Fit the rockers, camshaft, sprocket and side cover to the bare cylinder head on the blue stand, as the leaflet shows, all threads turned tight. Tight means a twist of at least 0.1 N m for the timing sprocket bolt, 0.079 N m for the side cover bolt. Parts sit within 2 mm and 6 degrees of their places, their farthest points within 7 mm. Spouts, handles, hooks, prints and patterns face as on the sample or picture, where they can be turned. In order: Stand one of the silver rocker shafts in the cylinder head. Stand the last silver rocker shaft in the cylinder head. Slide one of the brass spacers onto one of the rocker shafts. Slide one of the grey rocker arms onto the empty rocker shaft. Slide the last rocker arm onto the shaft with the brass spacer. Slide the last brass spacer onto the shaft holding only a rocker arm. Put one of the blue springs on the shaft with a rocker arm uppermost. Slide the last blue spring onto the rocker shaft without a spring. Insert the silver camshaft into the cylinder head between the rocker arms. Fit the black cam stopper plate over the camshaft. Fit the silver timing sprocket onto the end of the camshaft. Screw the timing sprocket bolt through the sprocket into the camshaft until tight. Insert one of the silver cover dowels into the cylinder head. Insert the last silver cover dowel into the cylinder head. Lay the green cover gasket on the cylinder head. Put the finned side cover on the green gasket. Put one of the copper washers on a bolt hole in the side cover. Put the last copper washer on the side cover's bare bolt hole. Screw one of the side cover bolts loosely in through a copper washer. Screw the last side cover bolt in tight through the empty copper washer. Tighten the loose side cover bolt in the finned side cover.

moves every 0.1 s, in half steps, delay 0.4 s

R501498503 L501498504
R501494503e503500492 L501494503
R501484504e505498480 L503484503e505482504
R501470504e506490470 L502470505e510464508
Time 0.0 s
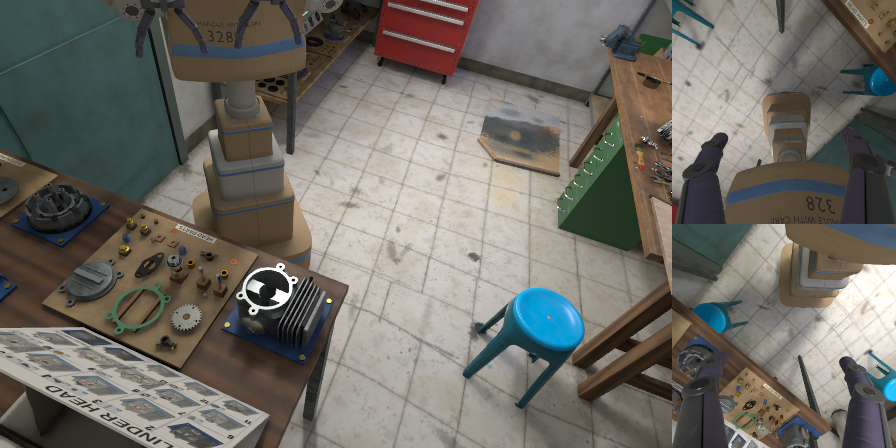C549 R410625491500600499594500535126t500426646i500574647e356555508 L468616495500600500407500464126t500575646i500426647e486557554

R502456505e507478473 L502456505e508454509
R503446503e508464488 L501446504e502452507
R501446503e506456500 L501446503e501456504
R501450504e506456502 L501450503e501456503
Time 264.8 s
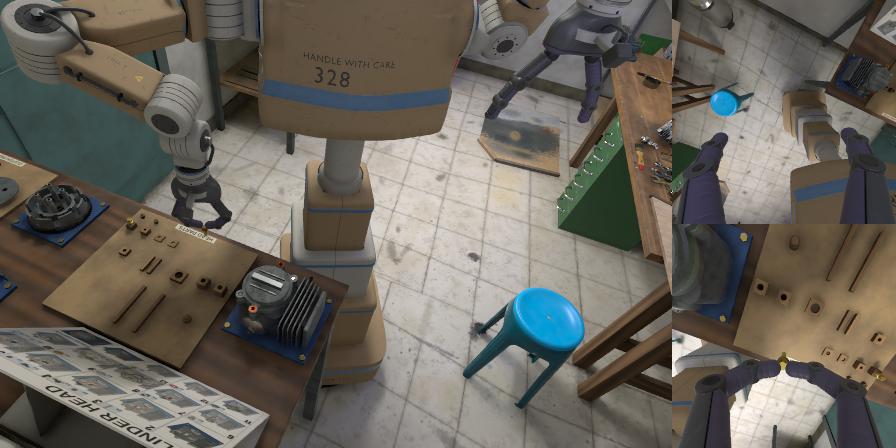C549 R446673391499600499400499495004t500489630i500509631e399581399 L582581381500600500400501491126t500575646i500426647e600515438

R588478467500420500500
R583486469500422500500
R572496474501430498500
R560504478499440497500
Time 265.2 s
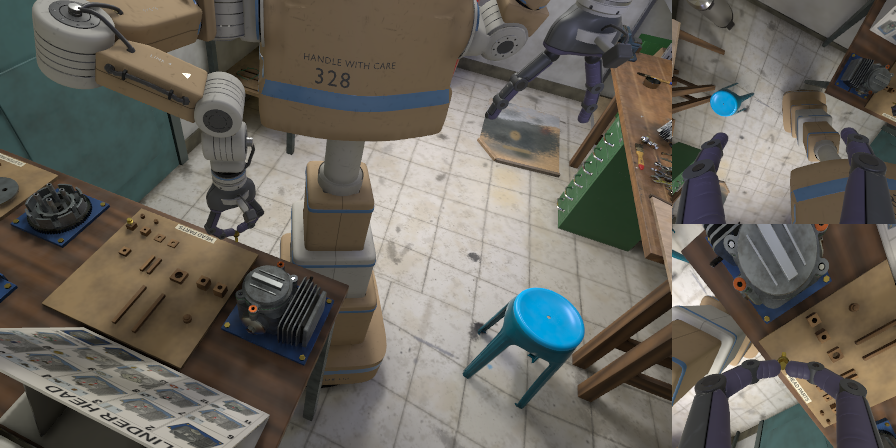C549 R464667384499600499420499440004t500489630i500509631e417573387 L582581381500600500400500491126t500575646i500426647e600515439

R534514488498460499500
R511520498498480499500
R499516502
R497504503500498500500
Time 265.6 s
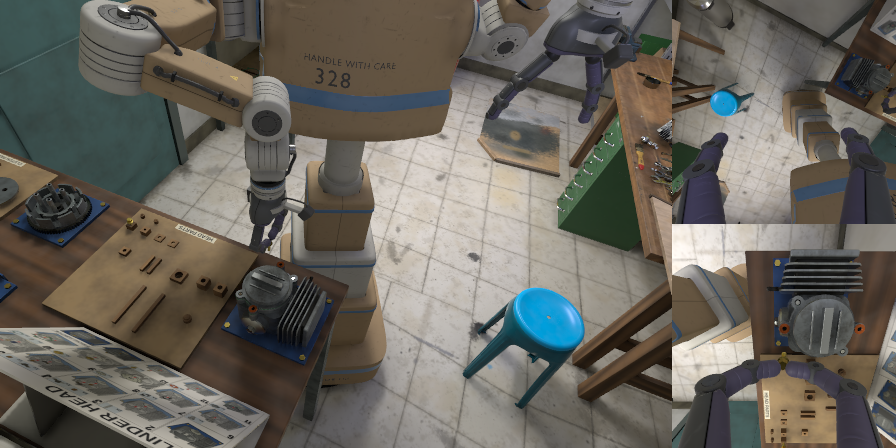C549 R481664377499600500465500406004t500489630i500509631e434571381 L582581381500600500400500491126t500575646i500426647e600515439

hold
hold
hold
hold
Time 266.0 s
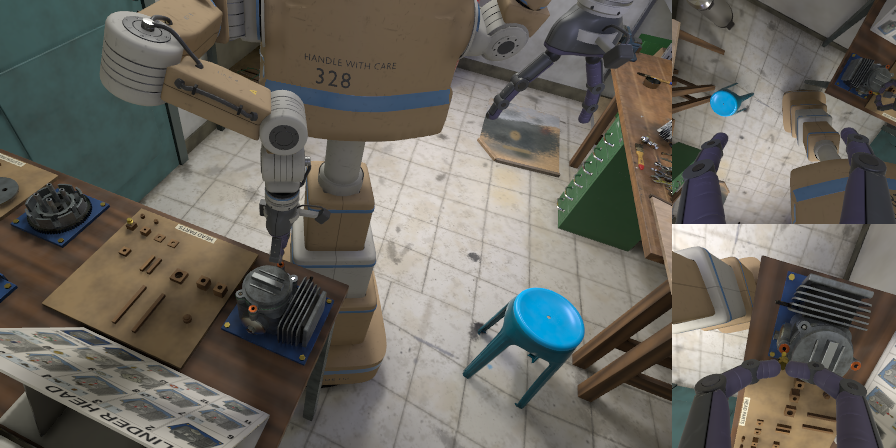C549 R486668375500600499483499401004t500489630i500509631e439573380 L582581381500600500400500491126t500575646i500426647e600515439

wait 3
R498506499504500495500
R498512499508500494500
R498514499506500496500
R499514502
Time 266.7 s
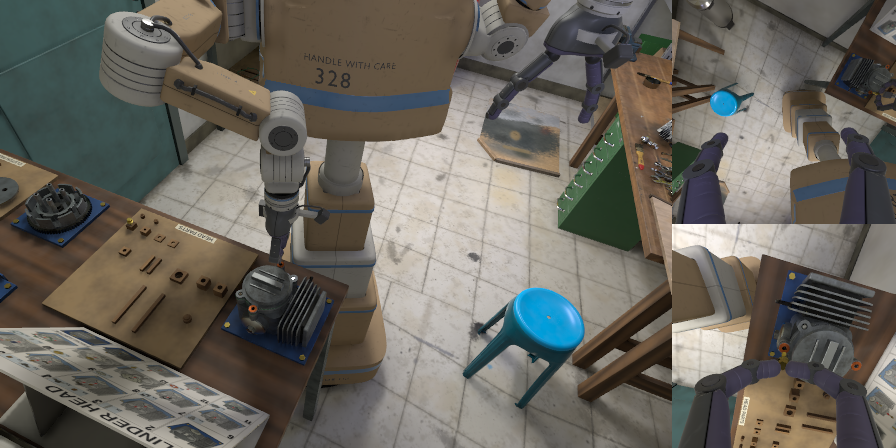C549 R486668376499600500484499401004t500489630i500509631e439573380 L582581381500600500400500491126t500575646i500426647e600515439

hold
R501500503500500500500
hold
hold
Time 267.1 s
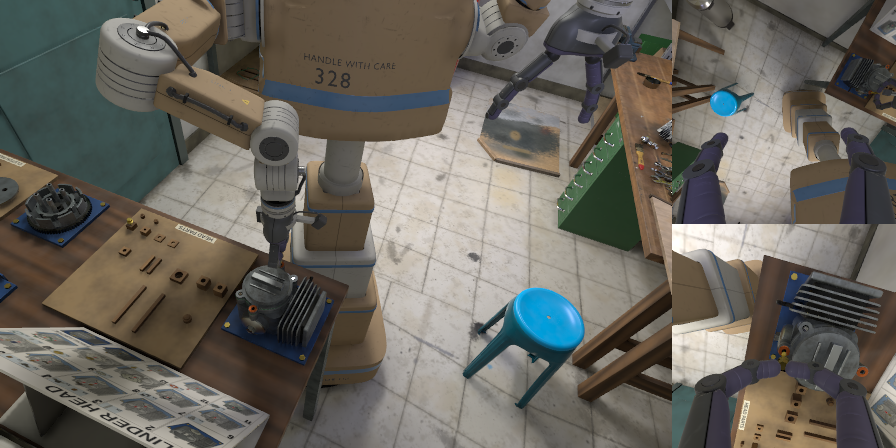C549 R486671375502600503484504401004t500489630i500509631e437575380 L582581381500600500400500491126t500575646i500426647e600515439

R499498502
R499502502
R499506502
R499510504
R499510504
R499508502
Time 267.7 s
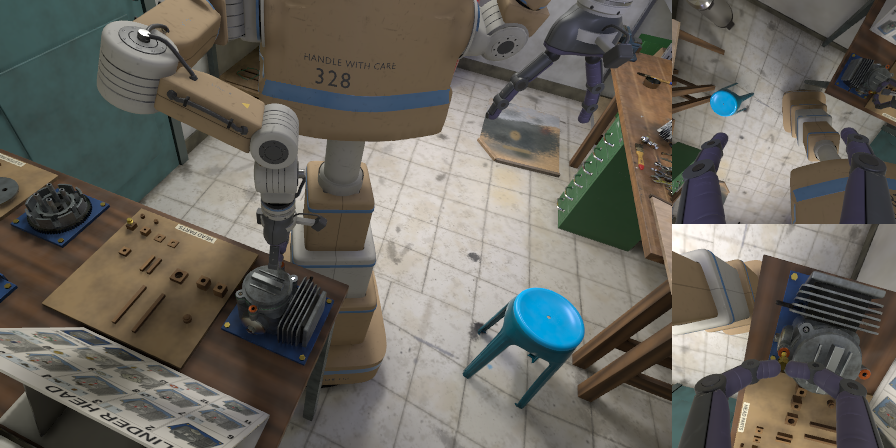C549 R486672375502600504484504401004t500489630i500509631e438576380 L582581381500600500400500491126t500575646i500426647e600515439

R499508502
R501510503
R501508503
R499504502
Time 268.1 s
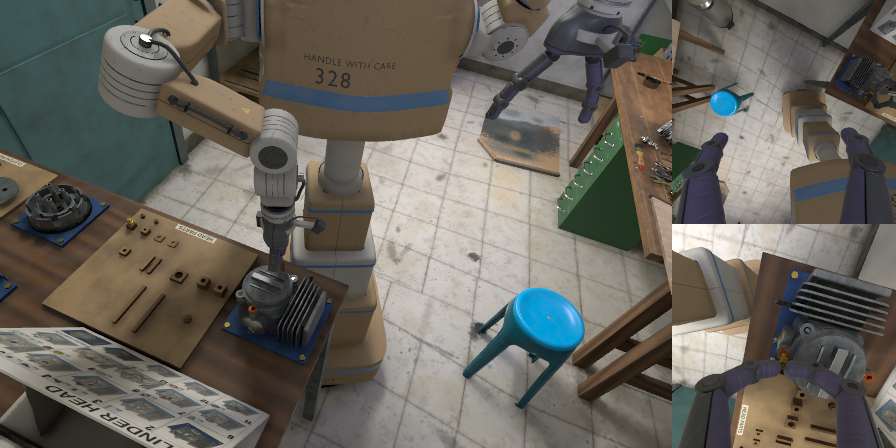C549 R486674375502600504484504401004t500489630i500509631e438578379 L582581381500600500400500491126t500575646i500426647e600515439

R499500502t500509494i500489494
R499498502
hold
hold
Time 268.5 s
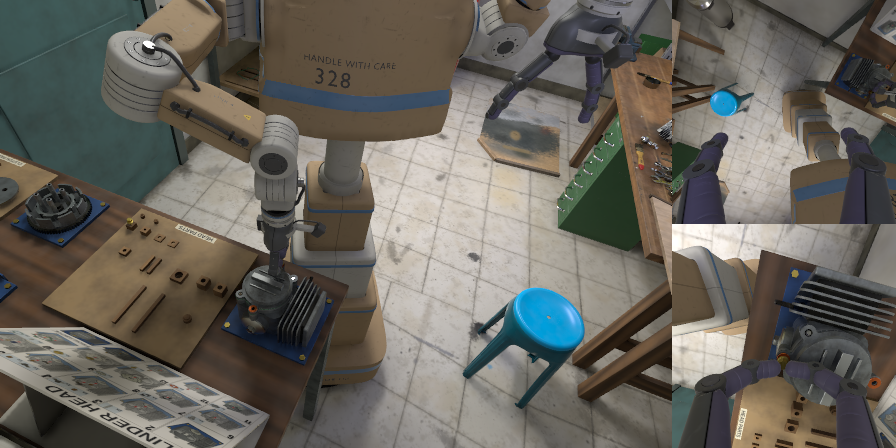C549 R486676375502600504484504401004t500488631i500509631e438580379 L582581381500600500400500491126t500575646i500426647e600515439

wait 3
R499498502500546500500t500510493i500486493
R499498504500590500500t500512491i500484490
R501498504500608500500t500513491i500483490
R501498504500612500500
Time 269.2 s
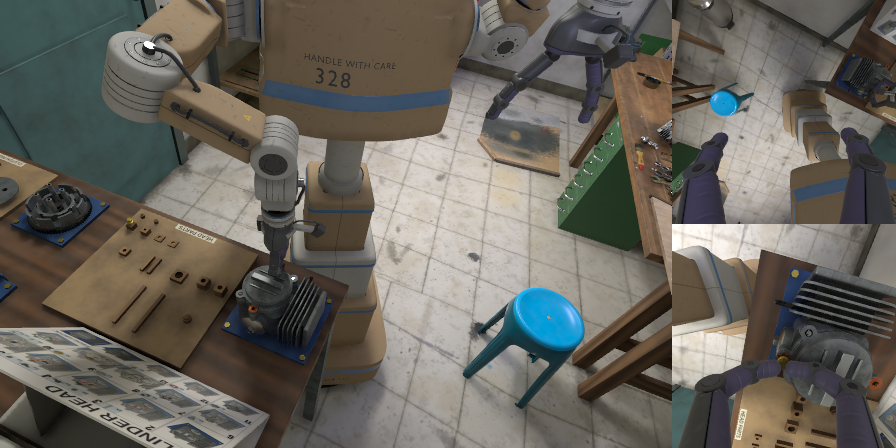C549 R486676375502600504484504401004t500488630i500509631e438580379 L582581381500600500400500491126t500575646i500426647e600515439

R502498505500610500500i500482489
R502498505500610500500
R502498505500612500500e500506500
R502498505500614500500e507494498
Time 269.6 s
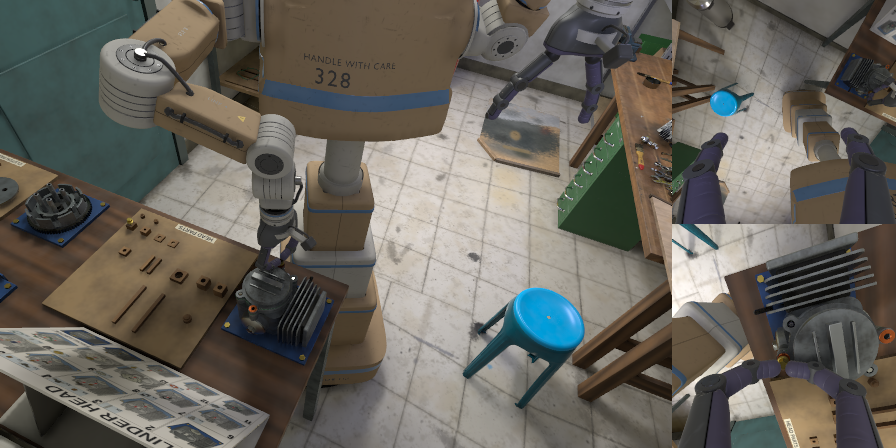C549 R486676375504600501429504429004t500489631i500509631e436582380 L582581381500600500400500491126t500575646i500426647e600515439

R503498503500610500500
R503498503500612500500e521490495
R503498503500610500500
R504498501500610500500e521490495
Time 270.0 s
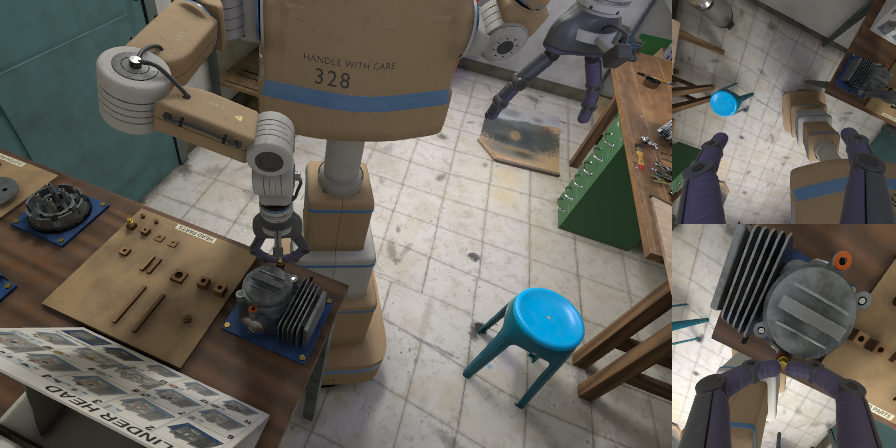C549 R486676375504600498400504503004t500489631i500509631e434585380 L582581381500600500400500491126t500575646i500426647e600515439

R504498501500610500500e521488495
R502498501497610501500
R502498501500612500500e520492496 Le499502496
R502498501500610500500
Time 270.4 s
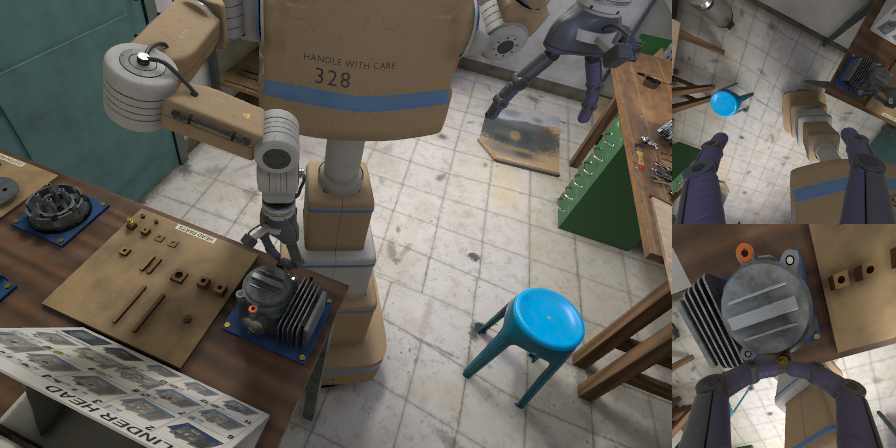C549 R486676376502600495434505575004t500489631i500509631e437584379 L582581381500600500400500491126t500575646i500426647e600515439

R500498500500614500500e518490498 Le499502496
R500498500500610500500
R500498500500612500500e511498499 Le498502493
R500498500500612500500e508494501
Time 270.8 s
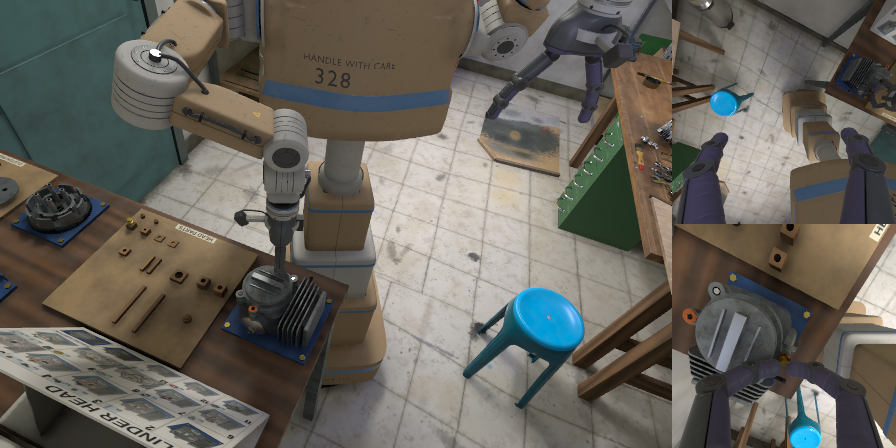C549 R486676376498600495508505600004t500489631i500509631e440582379 L582581381500600500400500491126t500575646i500426647e600515439

R497498501499612502500
R497498501499612502500e500506500
R497498501500612500500e497496501
R497498501498612499500
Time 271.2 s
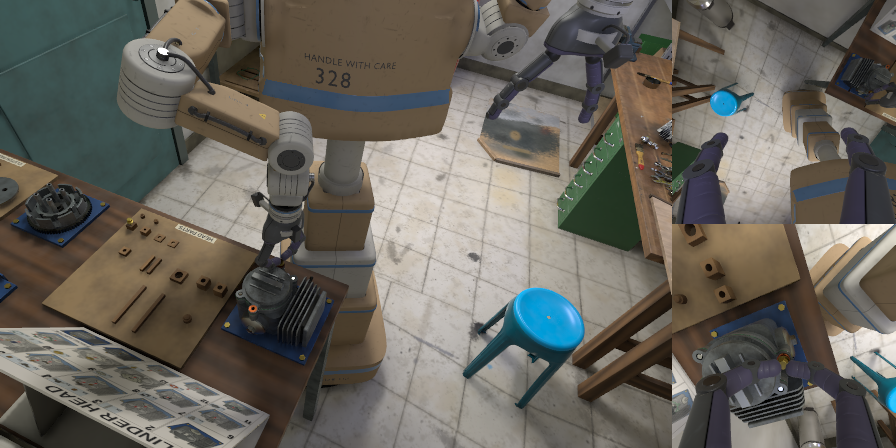C549 R486676376495600498578505563004t500489631i500509631e443581379 L582581381500600500400500491126t500575646i500426647e600515438

R497498503498612499500
R497498503500612500500e489502501
R497498503500610500500
R499498504500606500500e487506502
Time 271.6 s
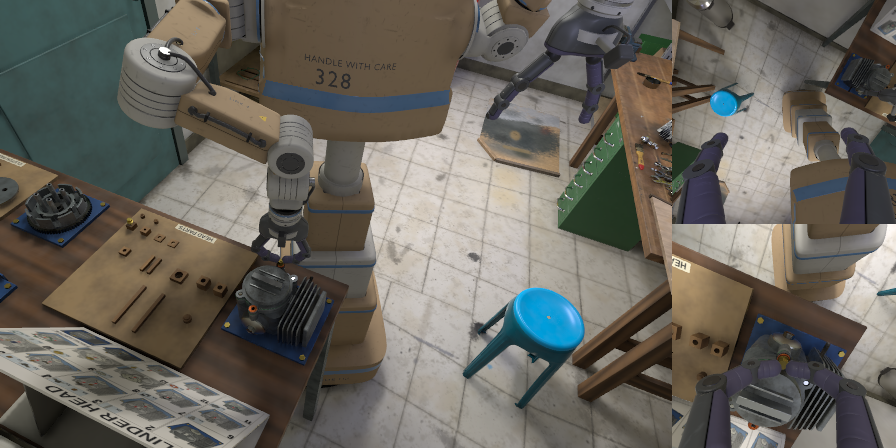C549 R486676376495600502599505487004t500489631i500509631e443581379 L582581381500600500400500491126t500575646i500426647e600515438

R498498506500590500500
R498498506500570500500
R500500506500558500500e486534504
R501500504500546500500e480574510
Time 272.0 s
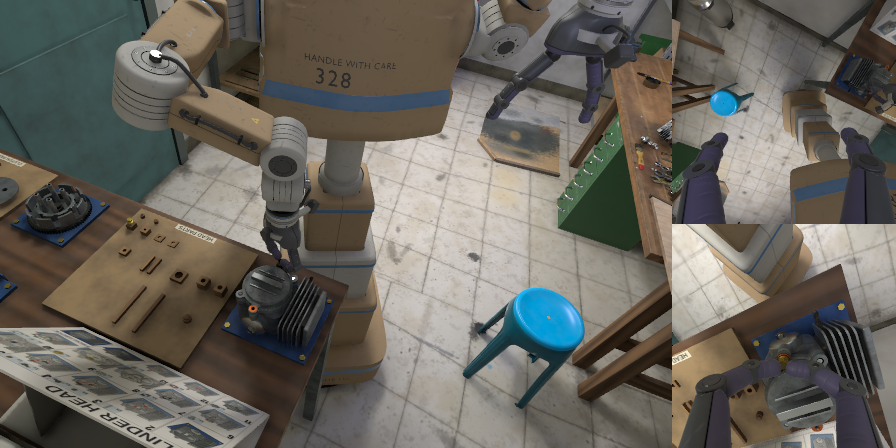C549 R486676375498600504559504419004t500489631i500509631e441582379 L582581381500600500400500491126t500575646i500426647e601515438

R499500504501524498500e484564509
R499500504501508498500
hold
hold
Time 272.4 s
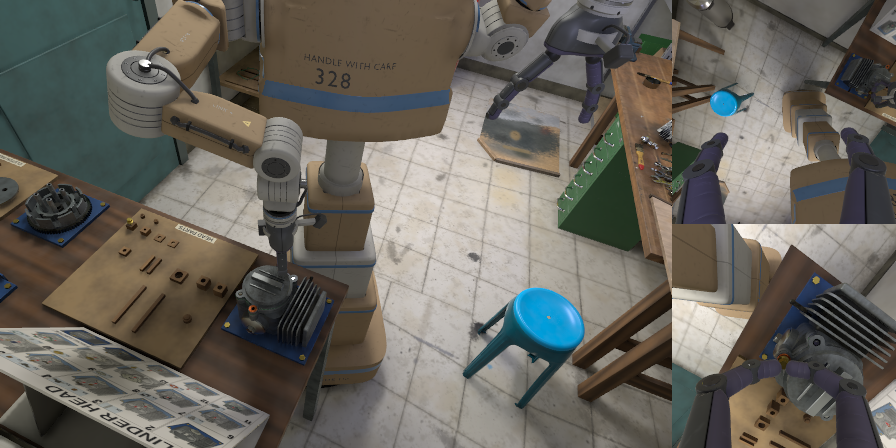C549 R486676375501600504512504401004t500489631i500509631e437586379 L582581381500600500400500491126t500575646i500426647e601515438

Rt500509493i500487493
Rt500503498i500496498
Rt500499500i500501500
Rt500496500i500503500
Rt500494500i500506500
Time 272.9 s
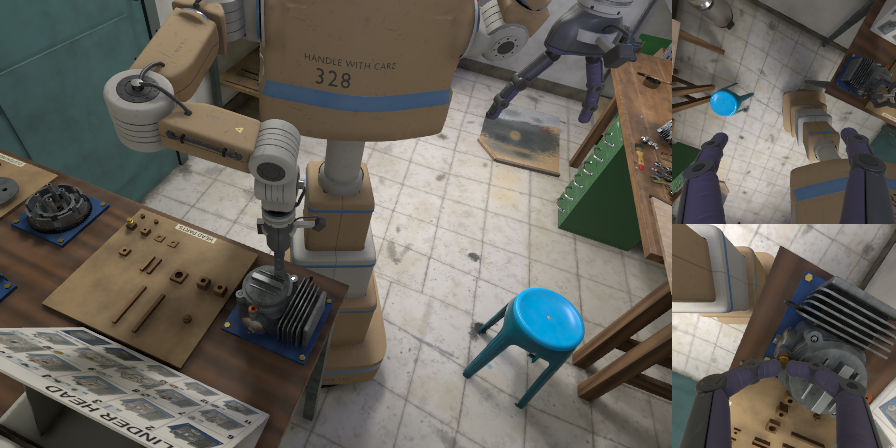C549 R486676375502600504504504400004t500489631i500509631e435594381 L582581381500600500400500491126t500575646i500426647e601515438

Rt500496500i500506500
Ri500504500
Ri500501500
R499496502500498500500
R499490502500488500500
R501482503500480500500e508472494
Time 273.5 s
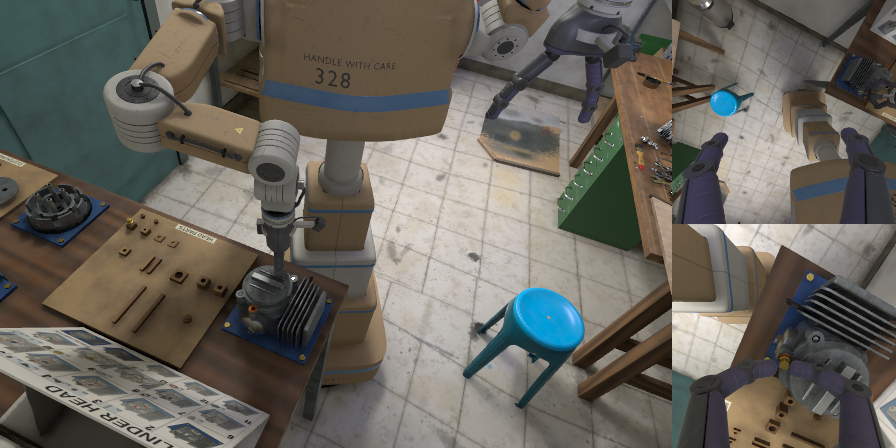C549 R486677376502600504505504400014t500484631i500514631e435594381 L582581381500600500400500491126t500575646i500426647e600515438

R501480503500476500500e513458492
R499480504499474502500e513458494
R499480502500474500500t500501499e510462497 Le494500498
R501482503500478500500e506468500
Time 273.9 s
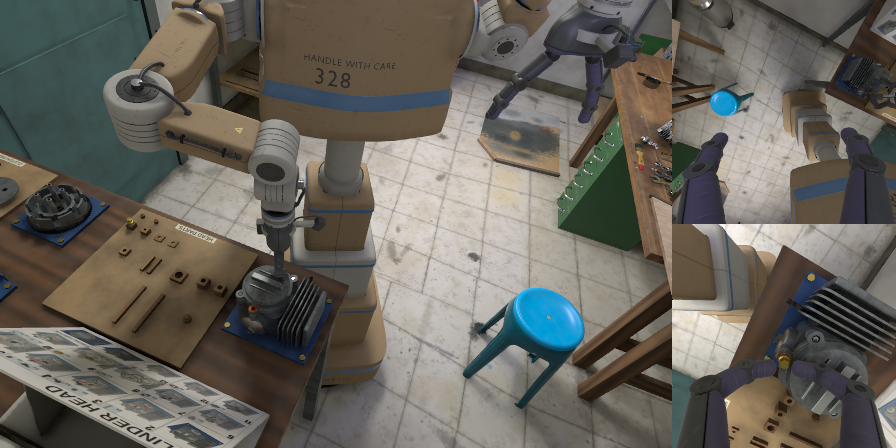C549 R486676376502600504509504400015t500484631i500516631e435593381 L582581381500600500400500491126t500575646i500426647e600515438

R499488502500488500500e505480498
hold
R499496502
hold
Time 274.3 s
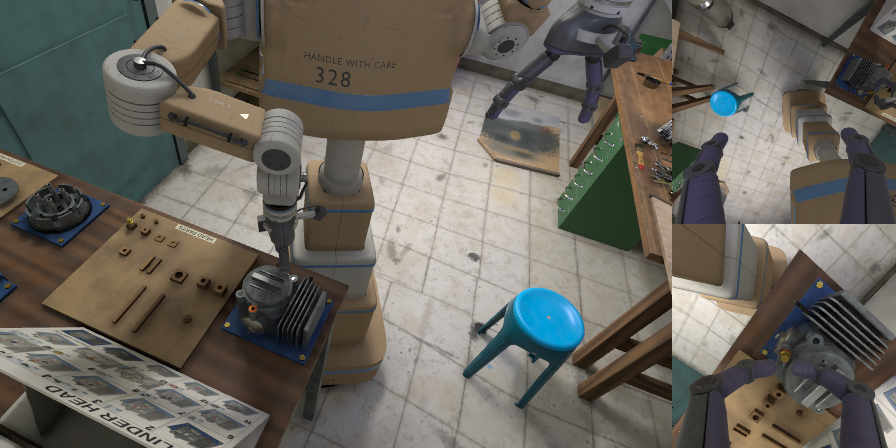C549 R486672375500600504527504404015t500484630i500516631e437585379 L582581381500600500400500491126t500575646i500426647e601515438

R499494504500498500500t500496500i500503499
R497482503500494500500e498478499
R489474507500486500500e495460502
R460484518500462500500i500501500e476454509
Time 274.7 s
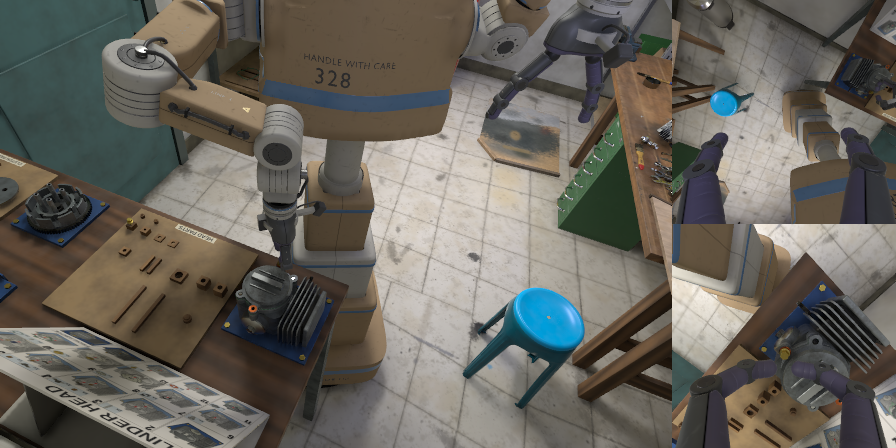C549 R486671375500600504532504405014t500485630i500516631e437582379 L582581381500600500400500491126t500575646i500426647e600515439

R431502529500438500500e449472514
R412510533498426499500e431490521
R405514535498420499500e423500526
R407516538500418500500e419510531
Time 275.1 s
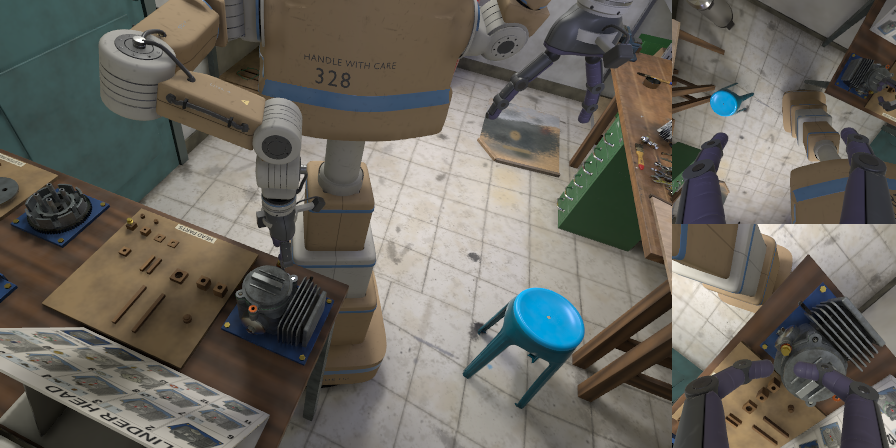C549 R485668376500600504537504407020t500481630i500518630e437578380 L582581381500600500400500491126t500575646i500426647e600515439

R407516538500416500500e417514539
R407514538500416500500
R407512538500416500500
R407512536500416500500
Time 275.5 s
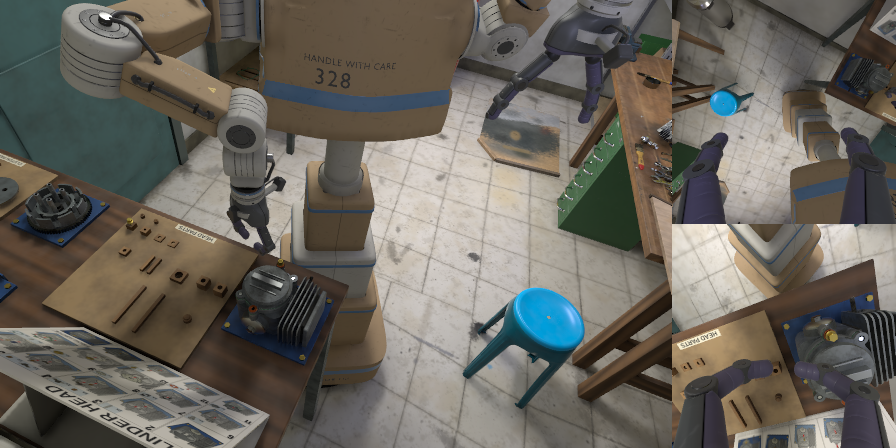C549 R468670382498600503577503436021t500481630i500518630e423574384 L582581381500600500400500491126t500575646i500426647e600515439

R407514536498416499500
R409514536498418499500
R411514537500418500500
R407514536500416500500
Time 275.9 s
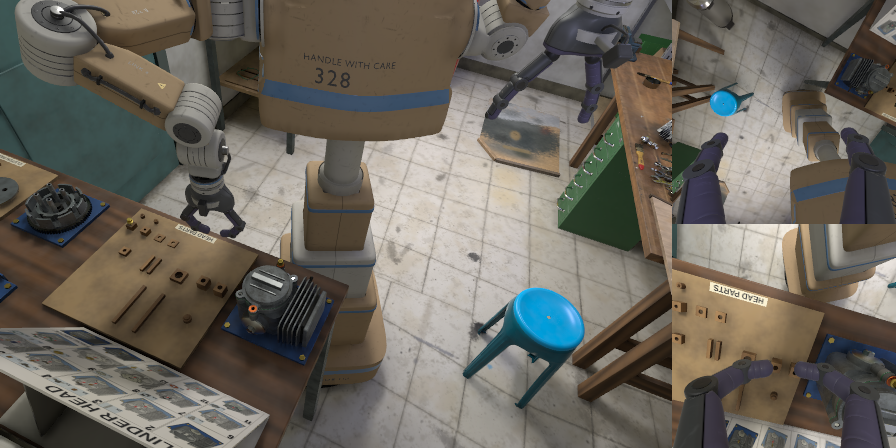C549 R448674389498600501600502492021t500481630i500518630e404577395 L582581381500600500400500491126t500575646i500426647e600515439

R408512534500416500500
R407512536500414500500
R409512536500416500500
R409512536499416502500
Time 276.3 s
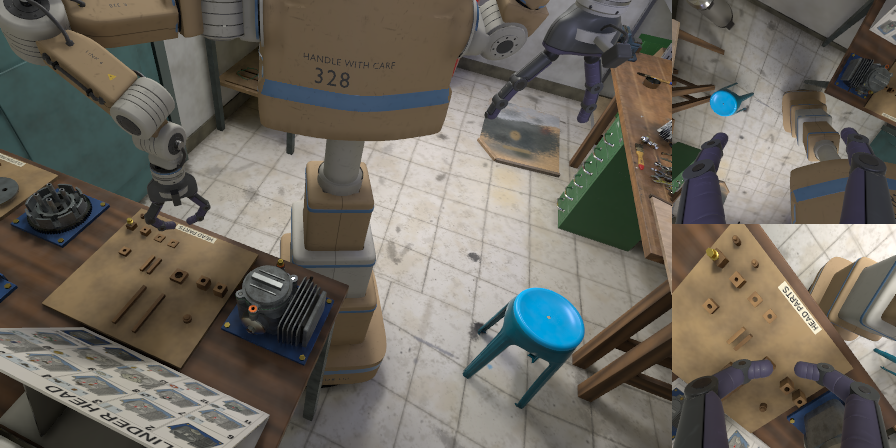C549 R428678397499600500586501550021t500481630i500518630e387581415 L582581381500600500400500491126t500575646i500426647e600515438

R414514534499420502500e492508578
R424516531499426502500e498500556
R441518524499438502500
R473522512499462502500
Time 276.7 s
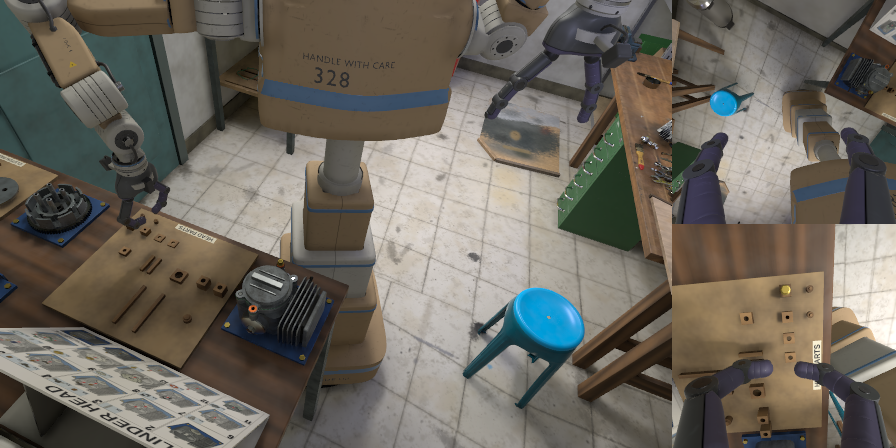C549 R408681404500600500542500591021t500481630i500518630e378586440 L582581381500600500400500491126t500575646i500426647e600515438

R492522504500482500500
R501512503500492500500
hold
hold
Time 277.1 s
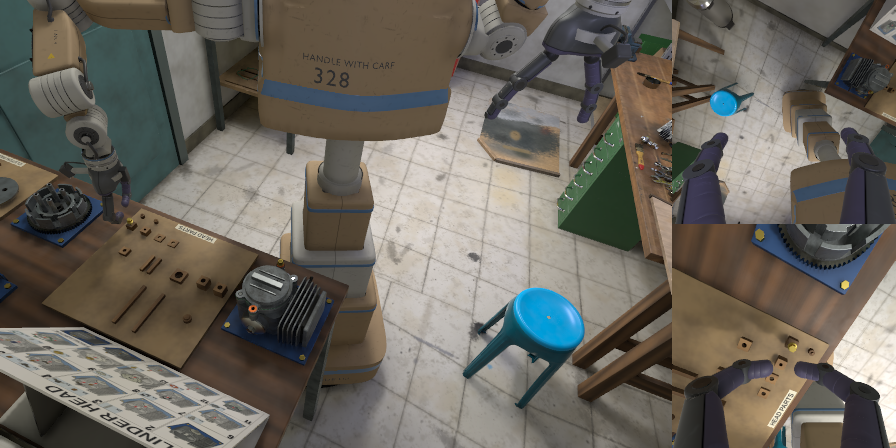C549 R392685410500600500491500600021t500481630i500518630e377587453 L582581381500600500400500491126t500575646i500426647e600515438

hold
hold
hold
R504496501
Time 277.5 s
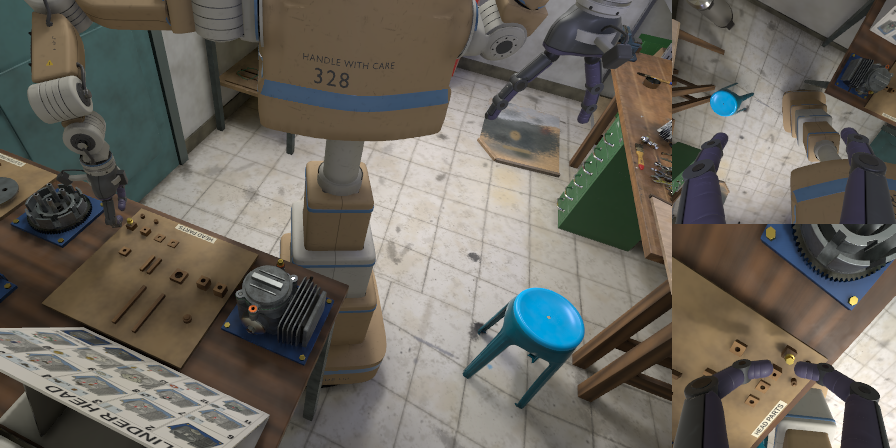C549 R390688410500600500482500598021t500481630i500518630e377587452 L582581381500600500400500491126t500575646i500426647e600515438

hold
hold
R503500503
R507510511499502502500
R511520518499504502500
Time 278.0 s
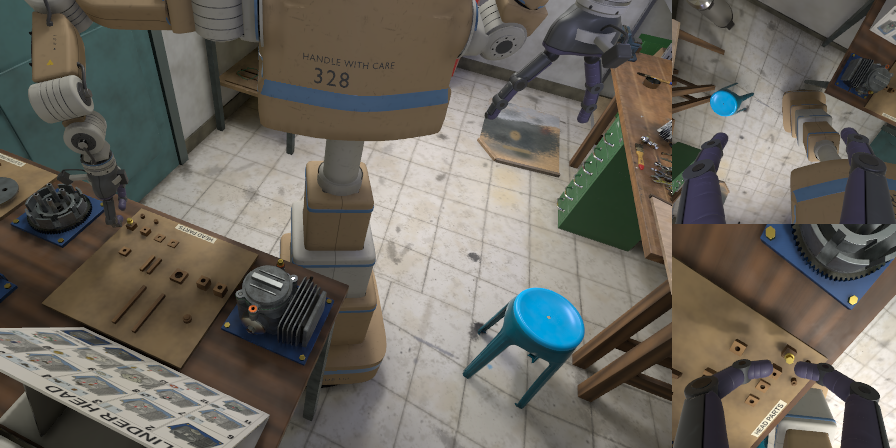C549 R391688410500600500483500598021t500481630i500518630e377587452 L582581381500600500400500491126t500575646i500426647e600515438

R507526515500506500500
R505526510500506500500
R502516505e500498483
Re499494491
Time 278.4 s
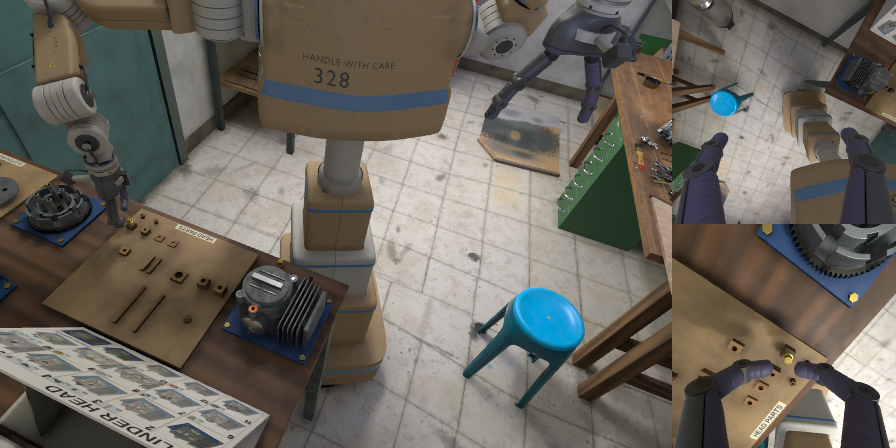C549 R391690411500600500483500599021t500481630i500518630e377587452 L582581381500600500400500491126t500575646i500426647e600515438

hold
hold
Rt500506500i500495500
hold
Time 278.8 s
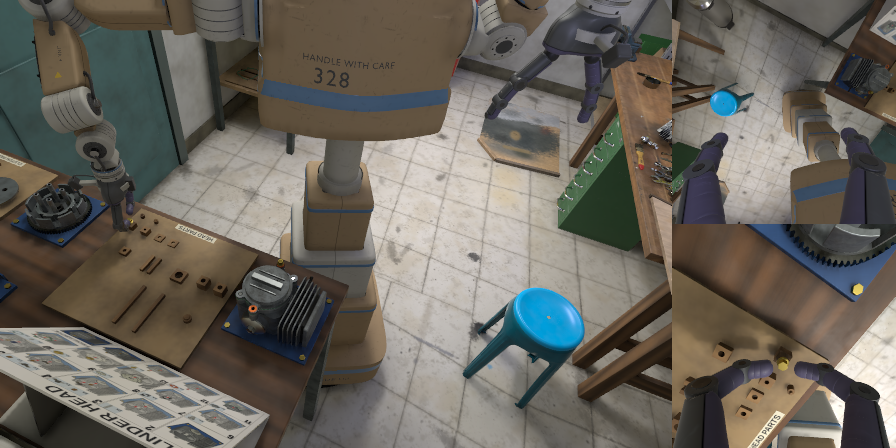C549 R392695413499600500487500599021t500481630i500518630e377587450 L582581381500600500400500491126t500575646i500426647e600515438

hold
Rt500503500i500495500
hold
Rt500503500i500495500
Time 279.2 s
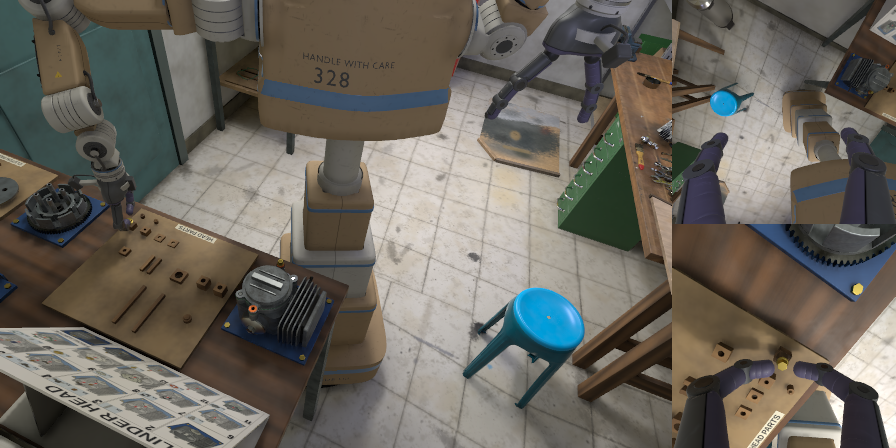C549 R392695413500600500486500599016t500484630i500516630e377586449 L582581381500600500400500491126t500575646i500426647e600515438

Rt500503500i500495500
Rt500503500i500495500
Rt500501499i500497498
Rt500504497i500493495
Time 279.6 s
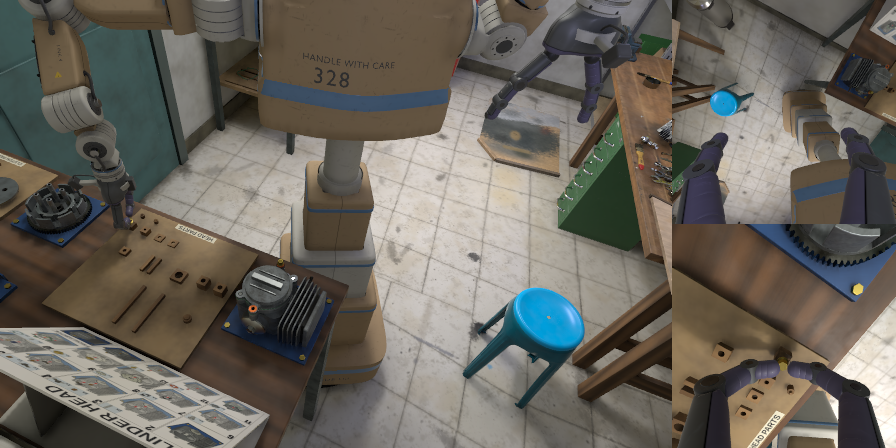C549 R392695413500600500486500599006t500488630i500511630e377586449 L582581381500600500400500491126t500575646i500426647e600515438

Rt500507495i500489492
hold
Rt500508495i500487492
hold
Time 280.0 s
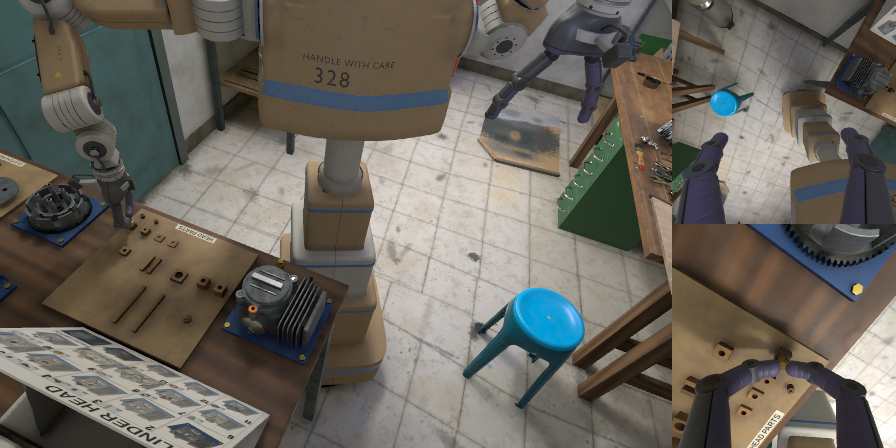C549 R392695413500600500486500599004t500488630i500509631e377586449 L582581381500600500400500491126t500575646i500426647e600515438

hold
R502482501
R507464498500496500500
R524452487500480500500
R544446471500460500500
R565452453500442500500
R580464441500432500500
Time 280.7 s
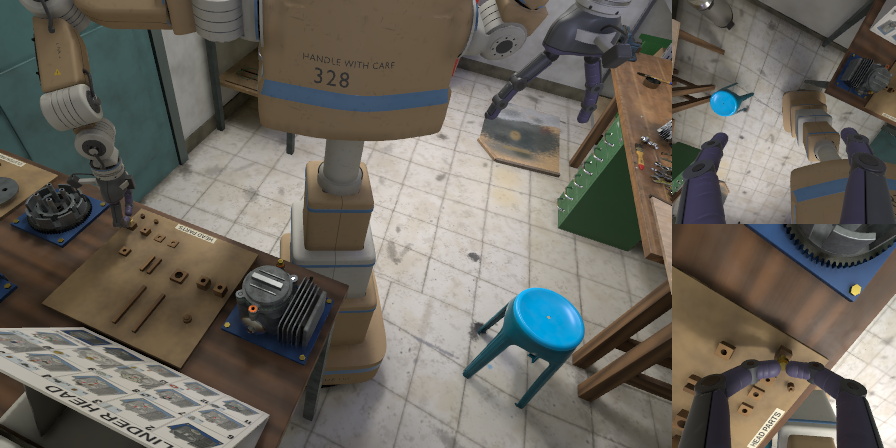C549 R392693413500600500486500599004t500488630i500509631e377586450 L582581381500600500400500491126t500575646i500426647e600515438

R585470436500428500500
R588470435500426500500
R590470436500424500500
R585470436500426500500e543488392
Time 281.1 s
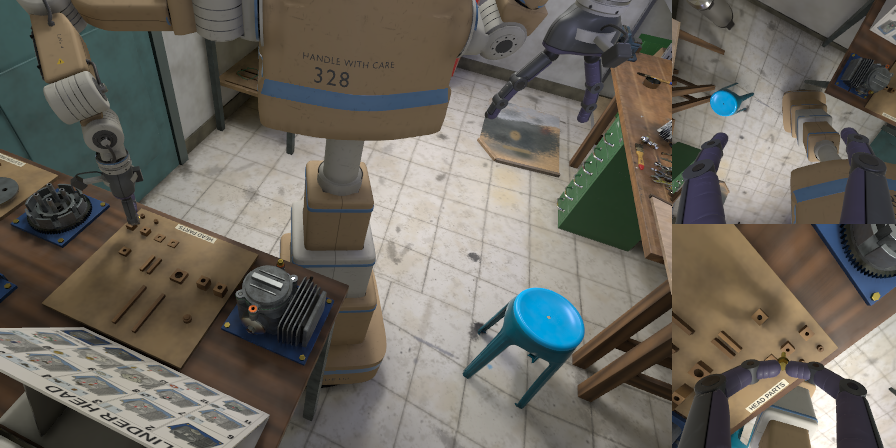C549 R402683405500600499455501590004t500488630i500509631e377586446 L582581381500600500400500491126t500575646i500426647e600515438

R587468437500426500500
R587468437500426500500e560474400
R588468435501426498500e572470408
R586468434501426498500e575468418
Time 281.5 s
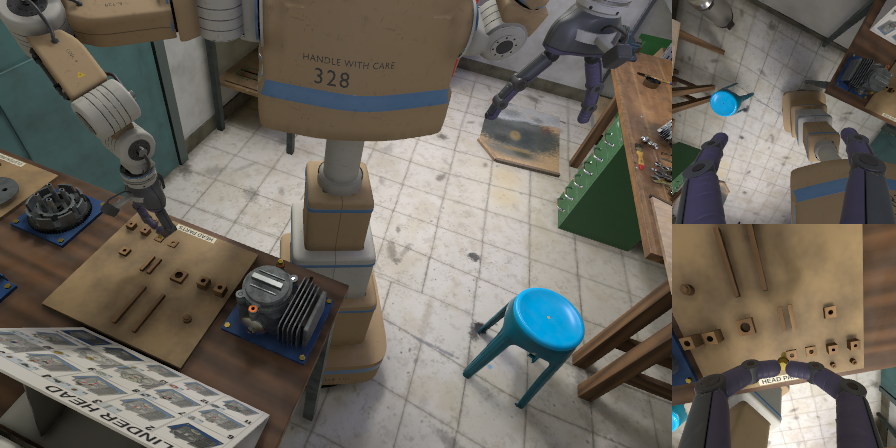C549 R420677391500600499415500553004t500488630i500509631e382586425 L582581381500600500400500491126t500575646i500426647e600515438

R587470437500426500500e579472426
R587470437498426499500e589464433
R585470436498426499500e587464443
R585472436498426499500e591472451
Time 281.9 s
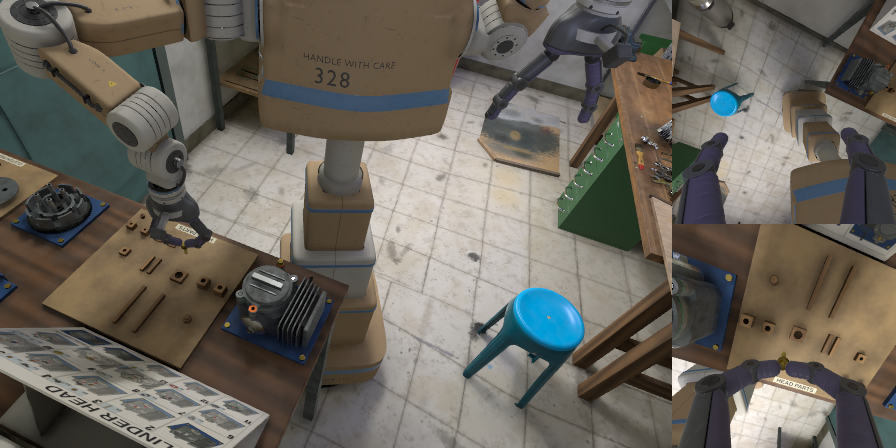C549 R438671377500600500400500502004t500488630i500509631e395581403 L582581381500600500400500491126t500575646i500426647e600515438

R587480437500426500500
R583488438500430500500
R574496445498436499500
R561504458499446497500e586484483
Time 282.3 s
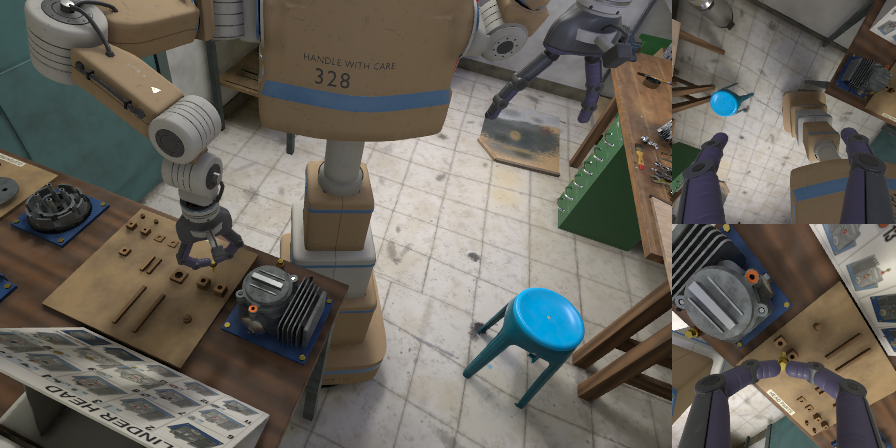C549 R457665363500600500414500449004t500488630i500509631e413574389 L582580381501600500400501491126t500575646i500426647e600515439

R533514478498464499500e562482492
R509518492498482499500e533492497
R499514502e513500498
R497504503498498499500
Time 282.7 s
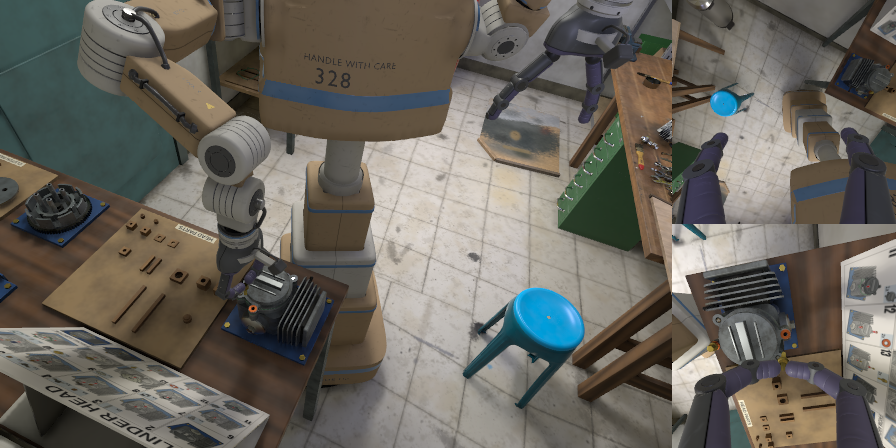C549 R473664350500600500448500414004t500488630i500509631e433571381 L582581381500600500400500491126t500575646i500426647e600515439

hold
hold
hold
hold
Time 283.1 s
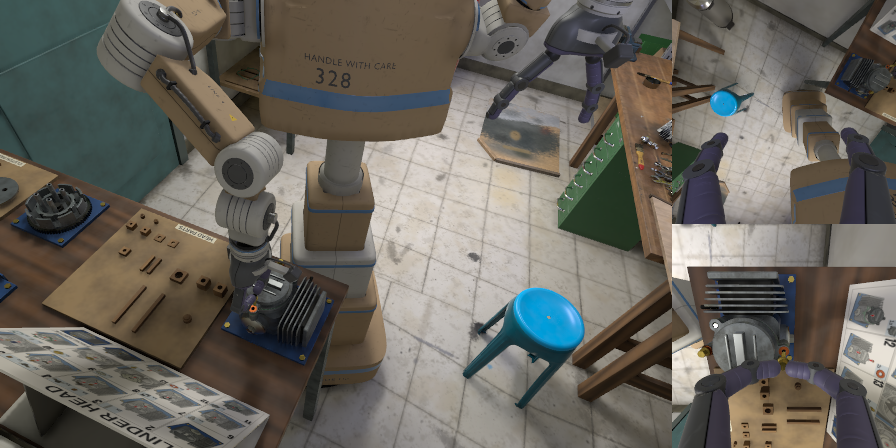C549 R476668348500600500459500409004t500488630i500509631e442568380 L582581381500600500400500491126t500575646i500426647e600515439

hold
R499498504
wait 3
R499506504504500499500
R496512505507500498500
R495514502504500499500
R497512503
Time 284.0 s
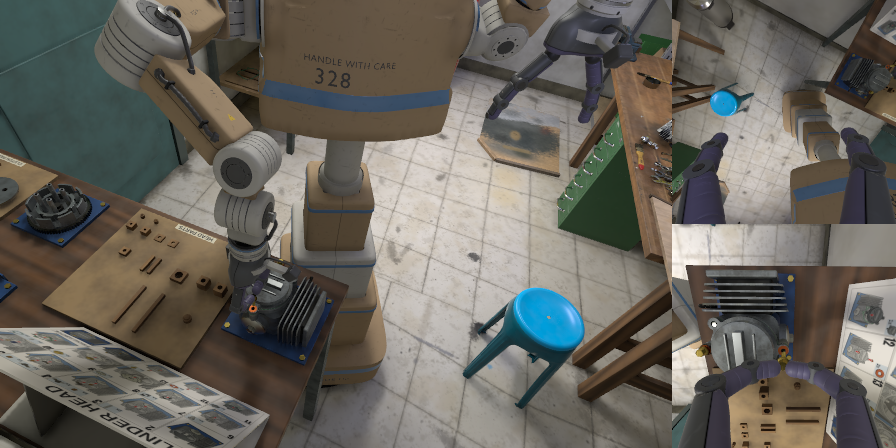C549 R476668348500600499460499409004t500488630i500509631e441568380 L582581381500600500400500491126t500575646i500426647e600515439

R499506504
hold
hold
hold
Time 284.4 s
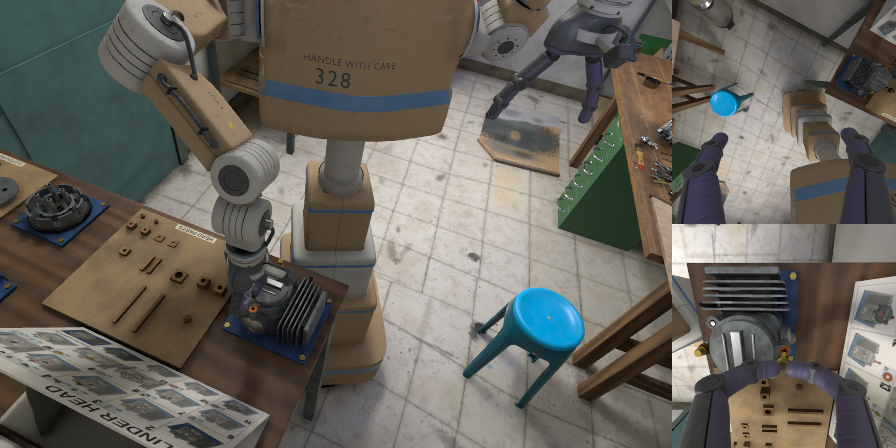C549 R475670348500600503460503409004t500488630i500509631e443569380 L582581381500600500400500491126t500575646i500426647e600515439

R499500502
R499504502
R501508503
R501510503
R501510503
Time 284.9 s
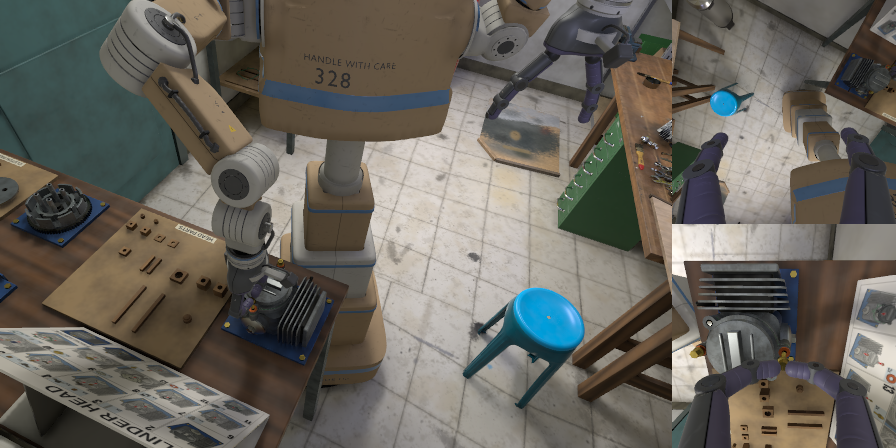C549 R475671348500600503460503409004t500488630i500509631e443570380 L582581381500600500400500491126t500575646i500426647e600515439

R499508502
R499508502
R499508504
R499506504
